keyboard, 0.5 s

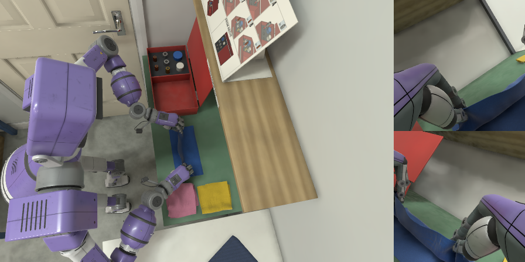R 61 1063 232, 36 80 49, 68 -58 45, 0, tips 14 45 123, 22 49 125, 4 48 126, -12 47 122. L 34 1063 406, 57 81 -13, -81 58 6, 0, tips 16 -43 124, 22 -50 126, 5 -45 124, -13 -47 122. Base. Camera 1113, 10 93 36, 99 -11 0

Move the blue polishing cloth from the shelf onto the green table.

R> a15 f9 s2 i2 l2 L> a13 f10 s2 l3
